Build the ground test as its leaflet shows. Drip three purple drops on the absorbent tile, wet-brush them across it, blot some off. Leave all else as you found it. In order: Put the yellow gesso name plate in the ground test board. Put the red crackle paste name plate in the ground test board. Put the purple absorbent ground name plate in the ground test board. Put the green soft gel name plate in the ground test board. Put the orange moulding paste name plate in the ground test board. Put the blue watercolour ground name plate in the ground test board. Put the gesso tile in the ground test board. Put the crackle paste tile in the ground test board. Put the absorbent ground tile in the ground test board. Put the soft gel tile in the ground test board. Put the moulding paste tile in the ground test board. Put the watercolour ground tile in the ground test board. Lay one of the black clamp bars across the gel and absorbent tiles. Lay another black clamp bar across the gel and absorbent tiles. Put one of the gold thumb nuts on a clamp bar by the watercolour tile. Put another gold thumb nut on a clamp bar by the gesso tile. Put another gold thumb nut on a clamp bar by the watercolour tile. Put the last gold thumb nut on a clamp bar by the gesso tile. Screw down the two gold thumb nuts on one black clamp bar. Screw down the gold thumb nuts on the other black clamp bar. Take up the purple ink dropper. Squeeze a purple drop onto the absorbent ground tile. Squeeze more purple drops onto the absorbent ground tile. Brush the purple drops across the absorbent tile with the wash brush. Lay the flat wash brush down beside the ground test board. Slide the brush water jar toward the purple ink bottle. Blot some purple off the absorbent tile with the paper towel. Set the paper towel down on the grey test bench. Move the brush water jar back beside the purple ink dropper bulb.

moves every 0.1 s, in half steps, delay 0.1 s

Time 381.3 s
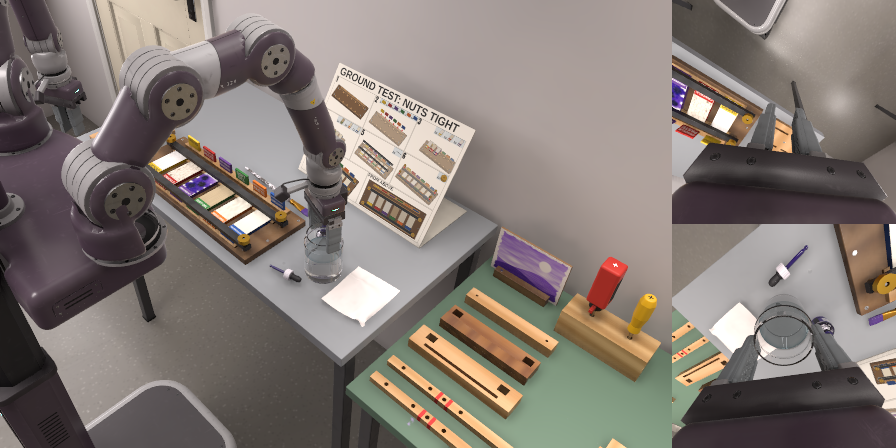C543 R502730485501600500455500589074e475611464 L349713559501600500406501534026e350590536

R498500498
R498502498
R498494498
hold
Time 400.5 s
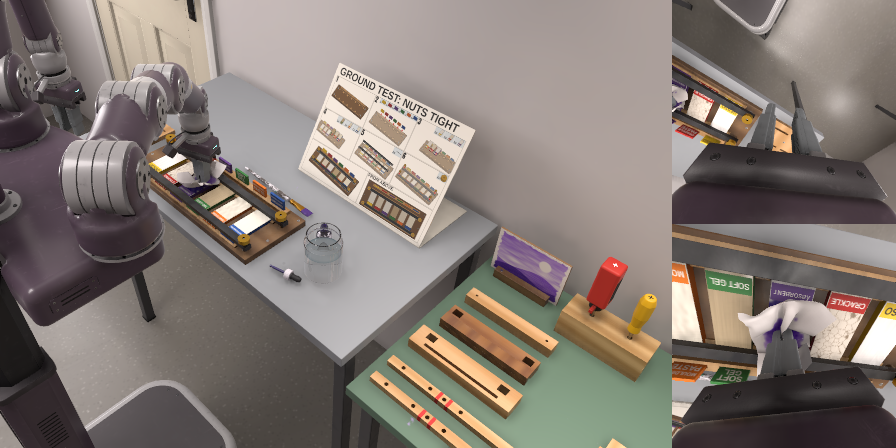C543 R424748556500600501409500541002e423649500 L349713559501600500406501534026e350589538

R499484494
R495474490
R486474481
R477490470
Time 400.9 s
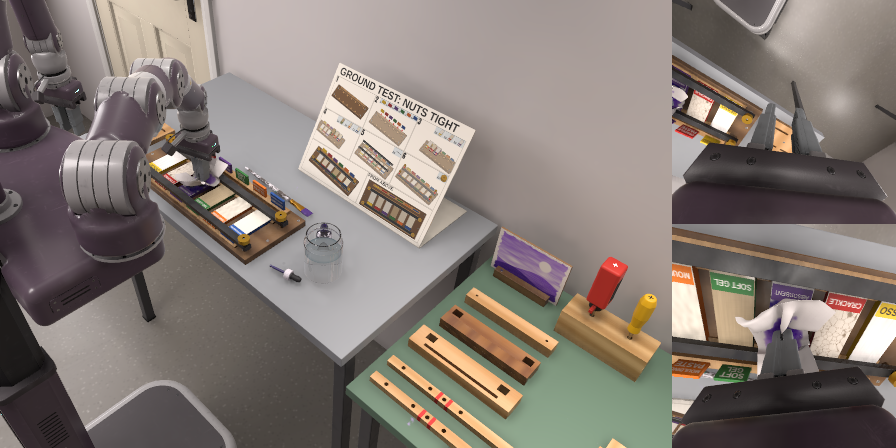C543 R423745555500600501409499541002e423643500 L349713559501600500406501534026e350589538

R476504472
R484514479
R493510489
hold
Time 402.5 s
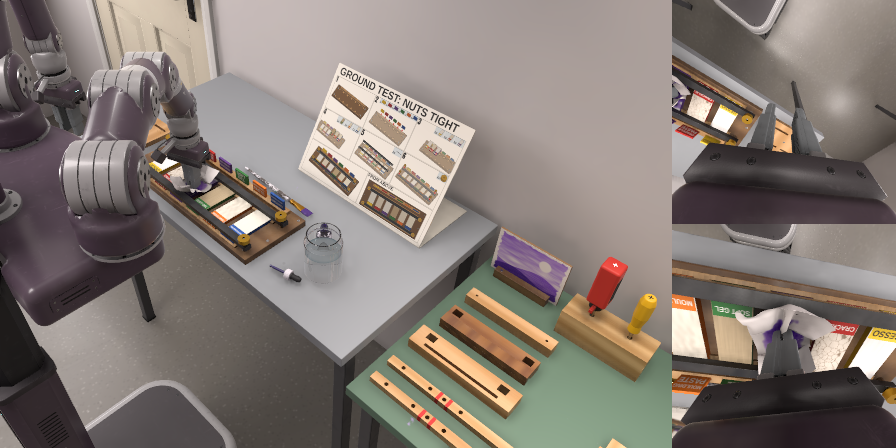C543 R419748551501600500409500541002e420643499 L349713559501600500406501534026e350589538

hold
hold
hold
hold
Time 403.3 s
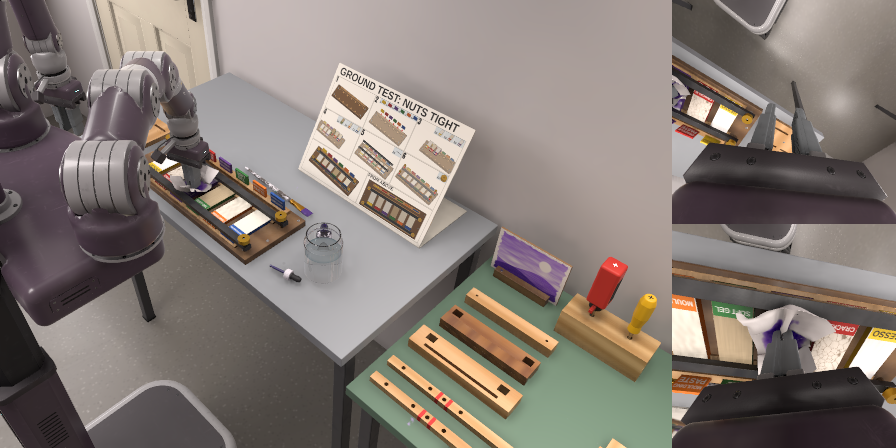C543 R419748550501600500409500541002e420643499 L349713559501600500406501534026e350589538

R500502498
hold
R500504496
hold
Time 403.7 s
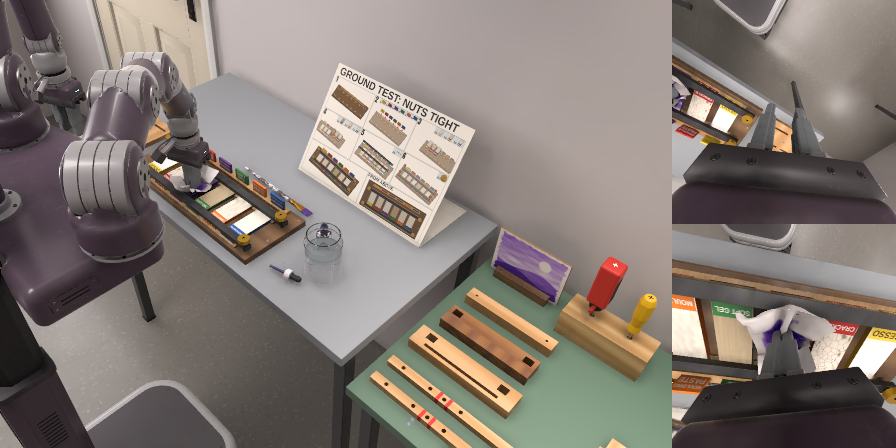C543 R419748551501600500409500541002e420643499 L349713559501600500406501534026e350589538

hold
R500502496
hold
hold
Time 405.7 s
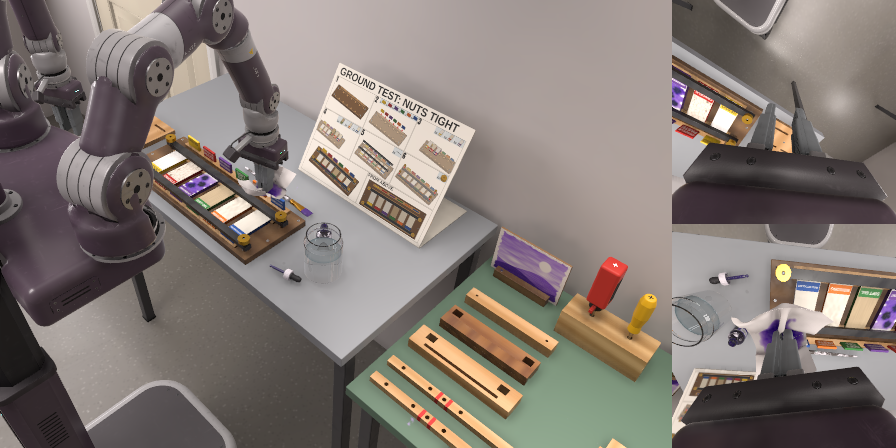C543 R472717510500600501413499549002e453601476 L349713559501600500406501534026e350589538

R611482429498522498500
R609476427498518498500
R607470425498512498500
R603468423
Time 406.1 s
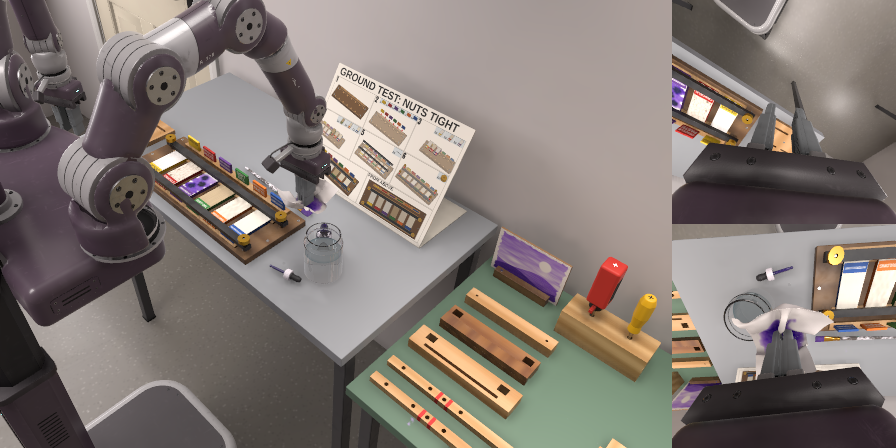C543 R495714495500600501421499561002e466599466 L349713559501600500406501534026e350589538

R603482423498504498500
R599504422
R588542431
R571578444
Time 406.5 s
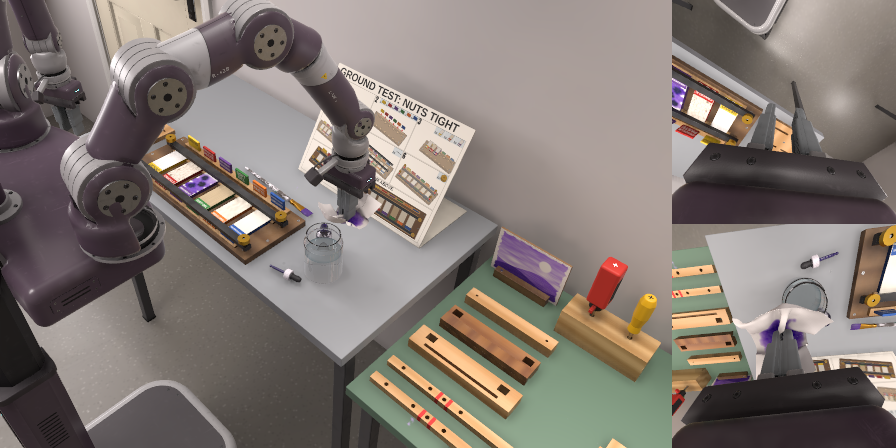C543 R516711479500600500423500564002e477600455 L349713559501600500406501534026e350589538

R552606460500502498500
R532616475
R515616483
R507608491
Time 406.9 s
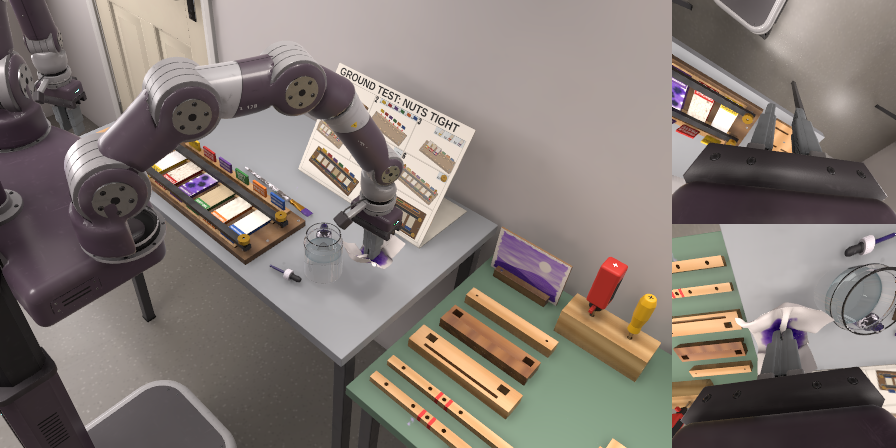C543 R527731471499600500424499565002e488619452 L349713559501600500406501534026e350589538

R502588496
R500566498
R500544498
R498530498500500498500
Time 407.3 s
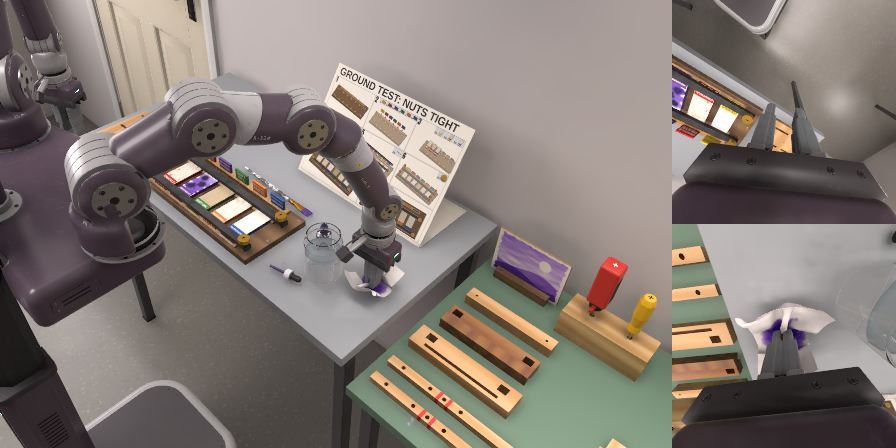C543 R528750470499600500424500564002e492636453 L349713559501600500406501534026e350589538

R498514498
R498504498
hold
hold
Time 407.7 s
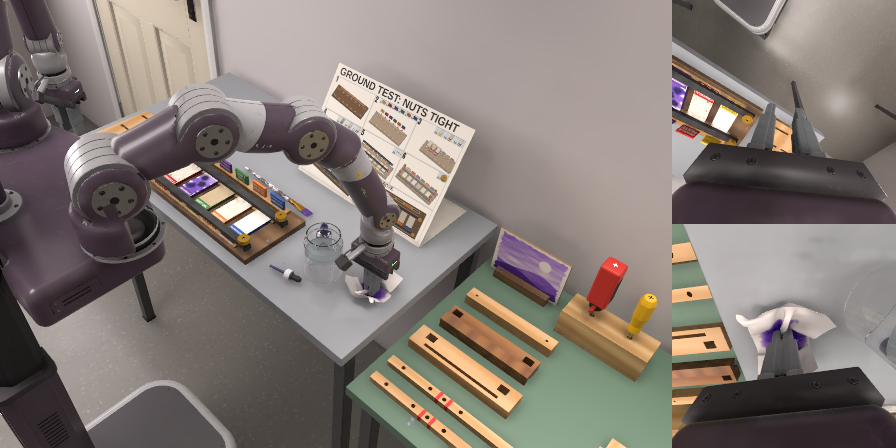C543 R528754470500600500424500564002e492640453 L349713559501600500406501534026e350589538

hold
hold
R500498500
hold
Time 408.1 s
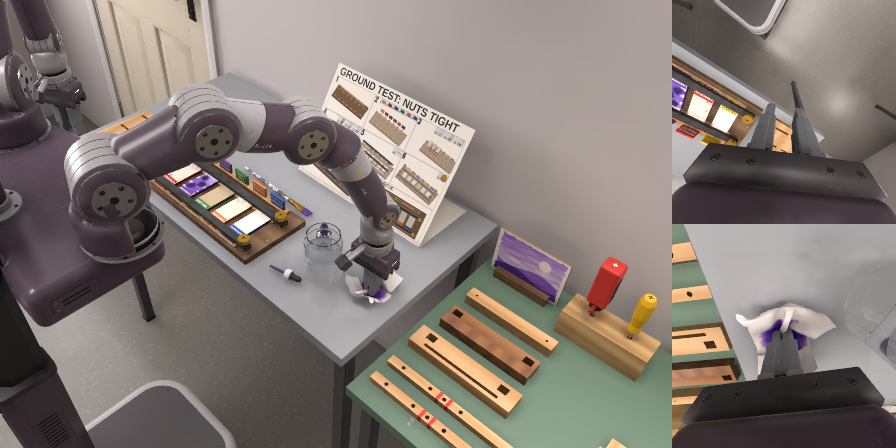C543 R528754470500600500424500564002e492640453 L349713559501600500406501534026e350589538

R498498500
hold
hold
R500500500500500500540
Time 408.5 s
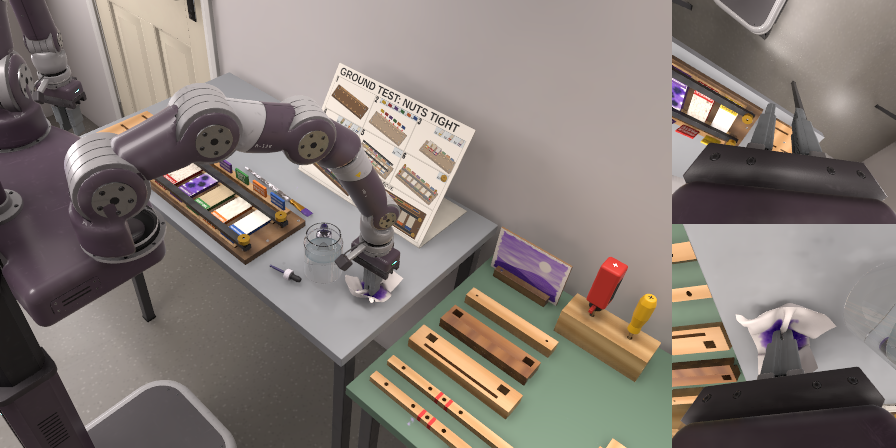C543 R528754470500600500424500564002e492640453 L349713559501600500406501534026e350589538

R500500500500500500540
R498498498500500500532
R498498498
R498494498
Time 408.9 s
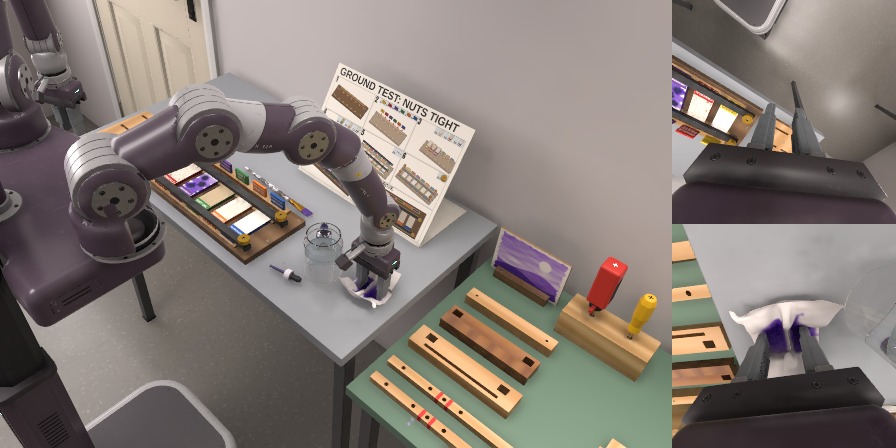C543 R528754470500600500424500564046e492640453 L349713559501600500406501534026e350589538

R498474500
R498448500
R498418500
R494396501500500500507
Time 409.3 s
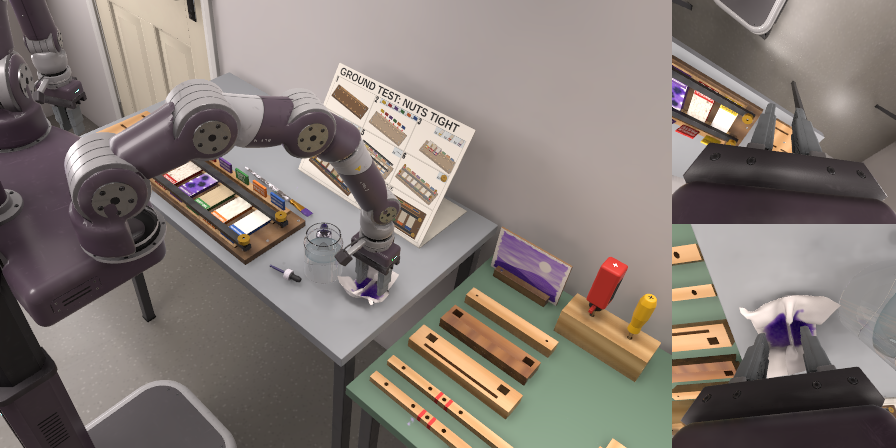C543 R528749470500600500424500564046e491635453 L349713559501600500406501534026e350589538

R479384512500502500500
R460386525500506502530
R428418540500516502500
R401456552500526502518
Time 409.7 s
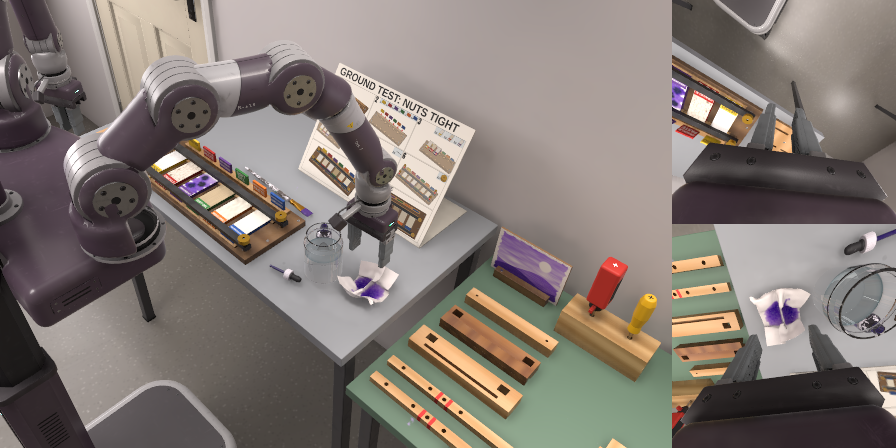C543 R524726473501600500425501566076e485614453 L349713559501600500406501534026e350589538

R397476549500524502500
R409484536500516502500
R442504517500508502500
R478524504
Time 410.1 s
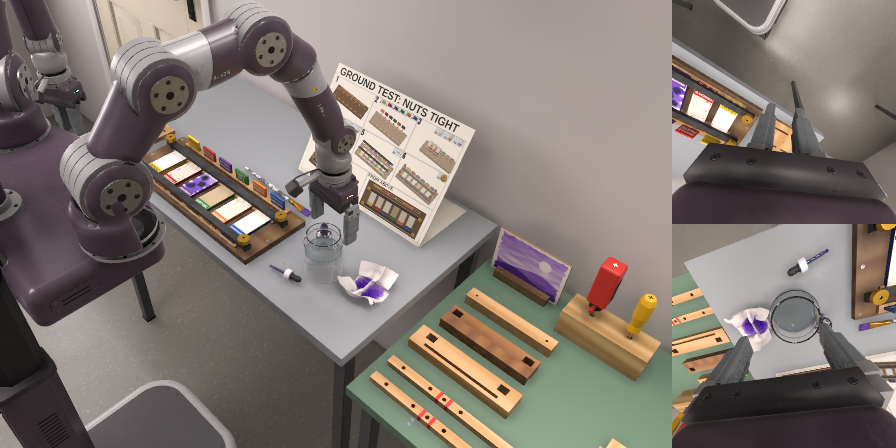C543 R505720483502600500436501577094e474603460 L349713559501600500406501534026e350589538

R496522500
hold
R498500498
hold
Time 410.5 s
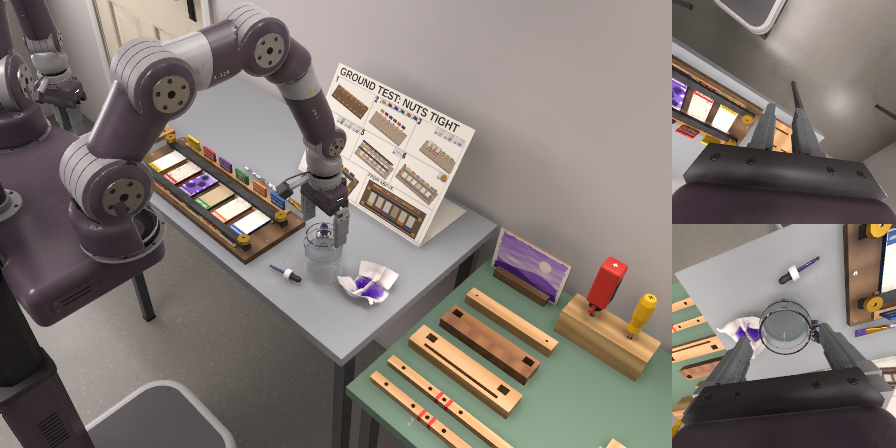C543 R502723484501600500437501578094e474606462 L349713559501600500406501534026e350589538

hold
hold
hold
R500500498
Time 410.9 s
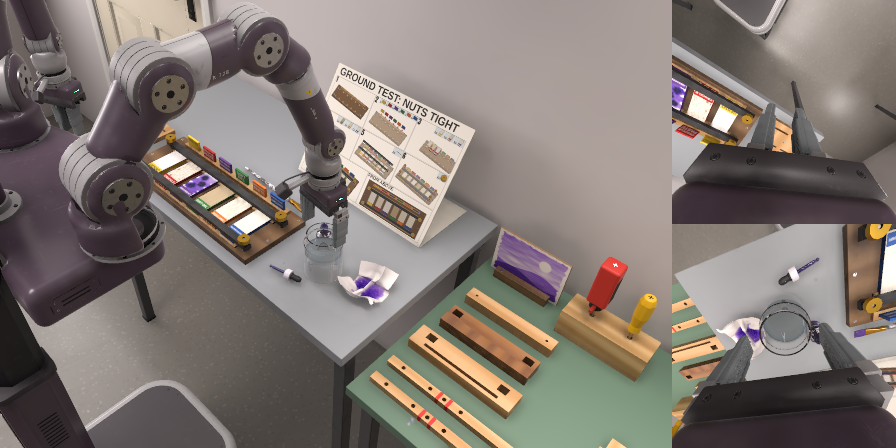C543 R501723484501600500437500577094e474606462 L349713559501600500406501534026e350589538

R498504500500502502500
R498508500
R498510500
R498510500
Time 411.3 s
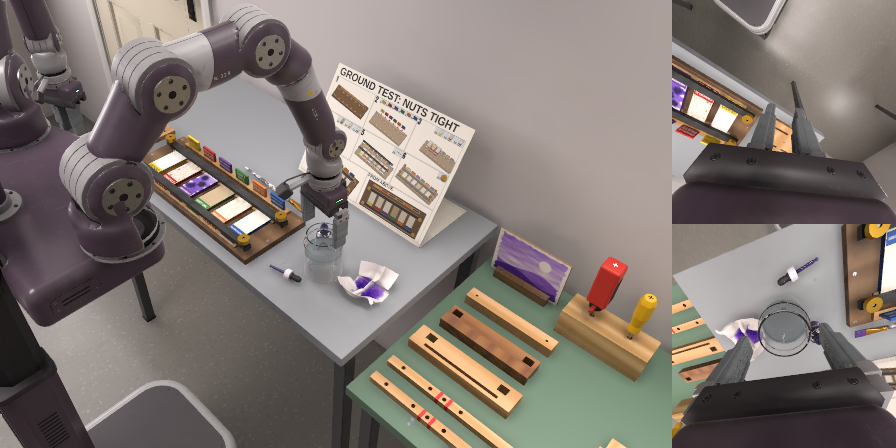C543 R501724484500600500437500578094e474607462 L349713559501600500406501534026e350589538

R498510500
R500510498
R500510498
R500508498
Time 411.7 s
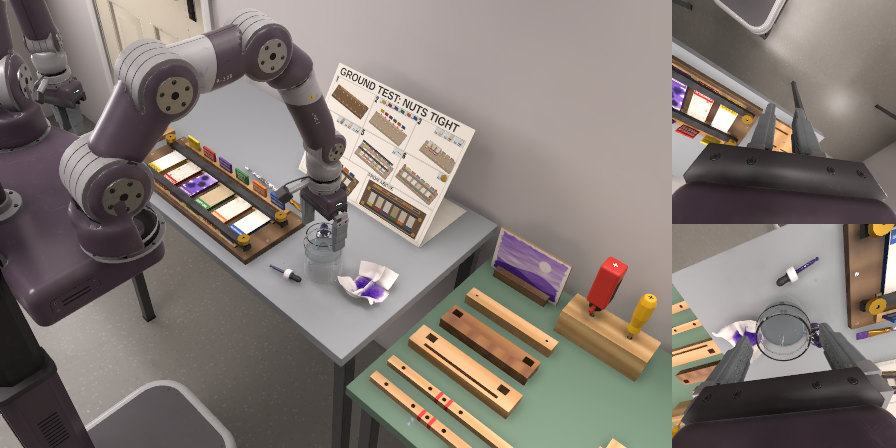C543 R501727484500600500437500578094e475609463 L349713559501600500406501534026e350589538

R500508498
R500508498
R498510498
R498510498
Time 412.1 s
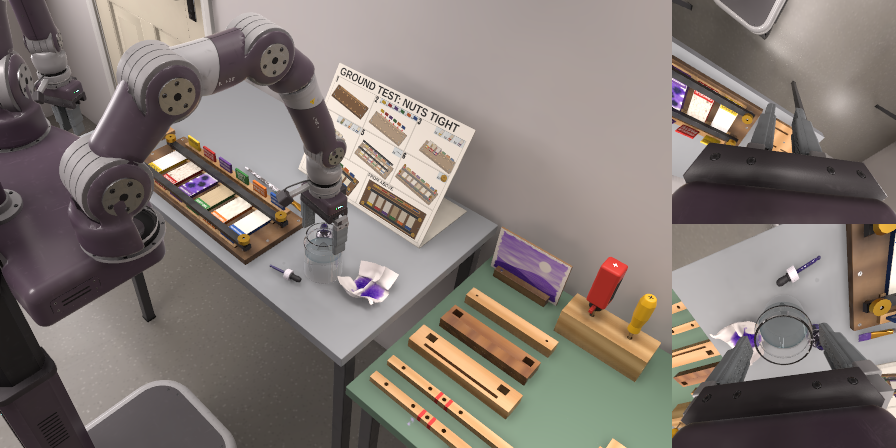C543 R501729484500600500437500578094e475610464 L349713559501600500406501534026e350589538

R500508498
R500504498
hold
hold
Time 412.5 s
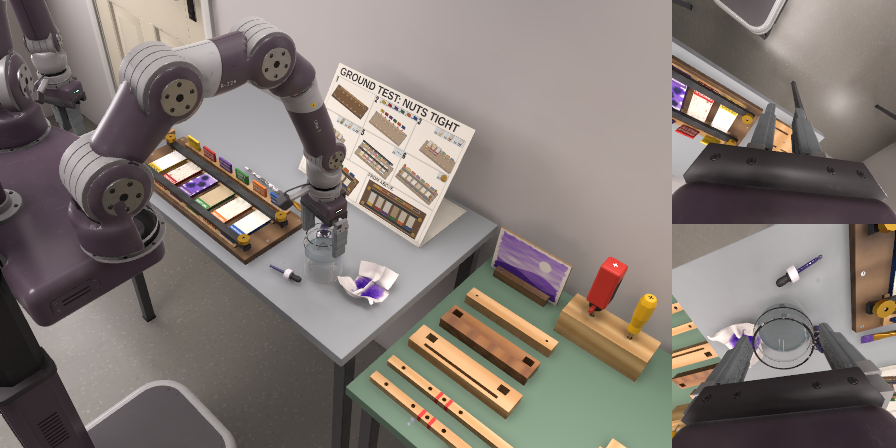C543 R501731484500600500437500578094e476612464 L349713559501600500406501534026e350589538

R498498498502500500460
R500498498502500500460
R498500498500500500460
R498502498500500500490
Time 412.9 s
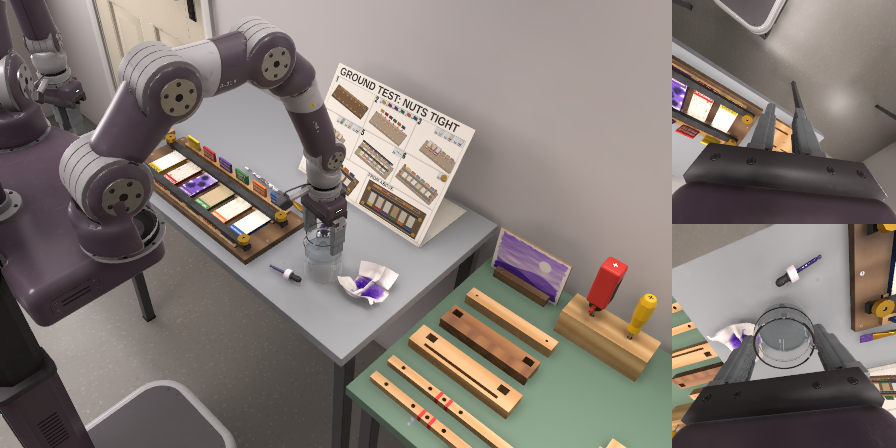C543 R501731484500600501437499578080e476612464 L349713559501600500406501534026e350589538

R500504498500500500490
R500504498500500500490
R500502498
R500492498
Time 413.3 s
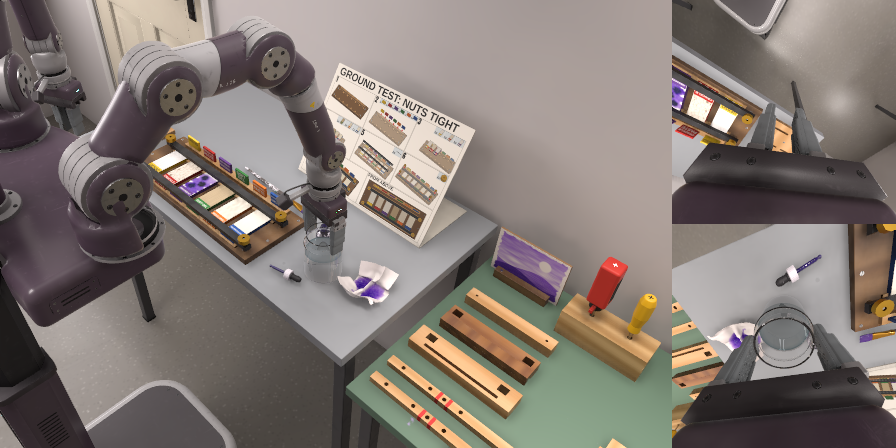C543 R501731485500600501437499578079e476612464 L349713559501600500406501534026e350589538

R498478498
R498462496500500500460
R501446492500500500490
R500446474500500500490
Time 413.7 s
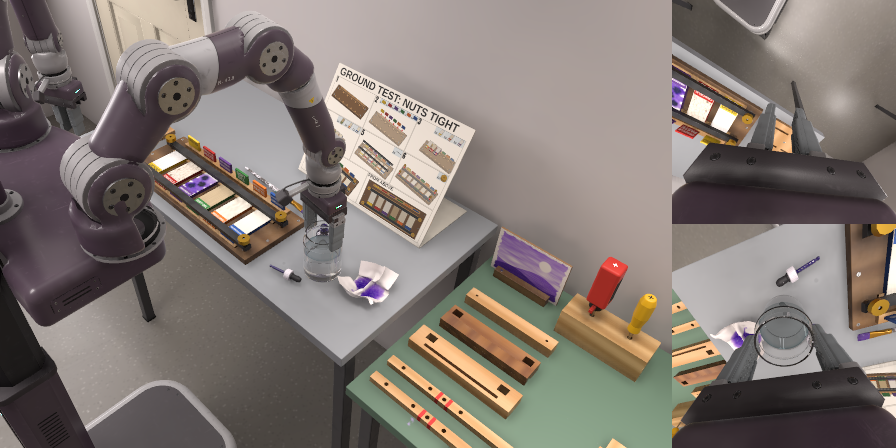C543 R501727484500600500437500578076e474608463 L349713559501600500406501534026e350589538

R500456454500500500490
R499474440
R502488432
R502500430
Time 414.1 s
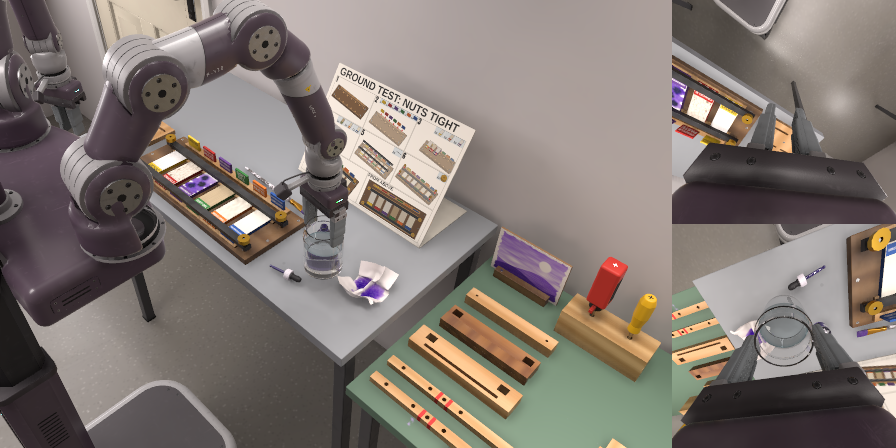C543 R501719476500600500437500578076e473600456 L349713559501600500406501534026e350589538

R502506432
R500520450
R499536470
R499538486500500500500
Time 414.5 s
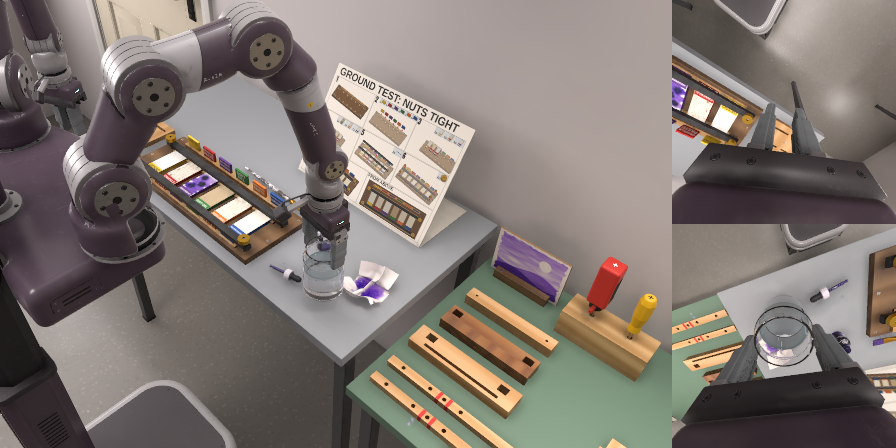C543 R502721463500600500437500578076e476600450 L349713559501600500406501534026e350589538

R499528494
R498512498
hold
hold
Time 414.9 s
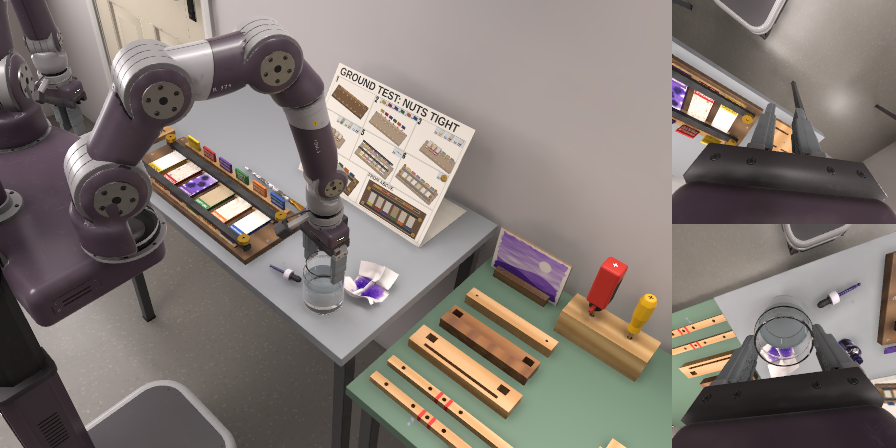C543 R502728461500600500437500578076e479606450 L349713559501600500406501534026e350589538

hold
R500496500
R500500500
R500502500
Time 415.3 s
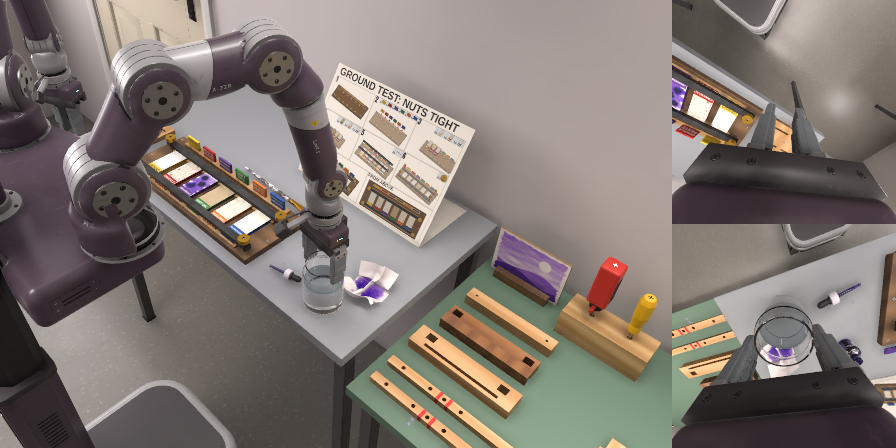C543 R502728462500600500437500578076e479606450 L349713559501600500406501534026e350589538

R498504498
R498504498
R498504498
R498494498
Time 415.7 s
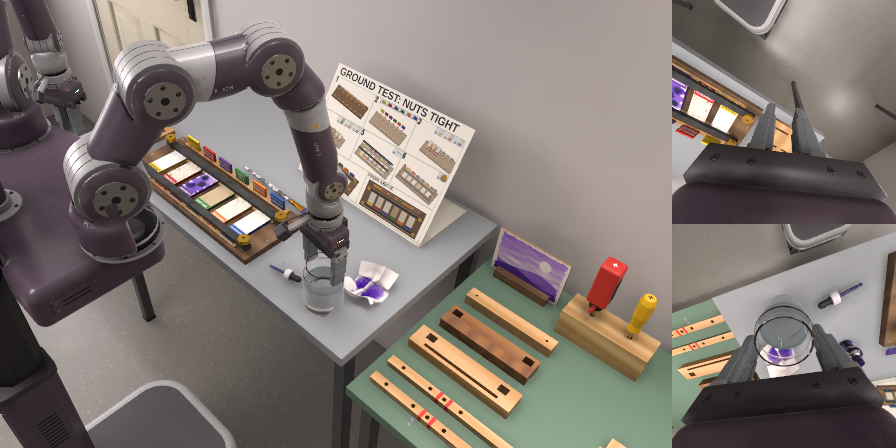C543 R502730462500600500437500578076e480607450 L349713559501600500406501534026e350589538

hold
hold
hold
hold
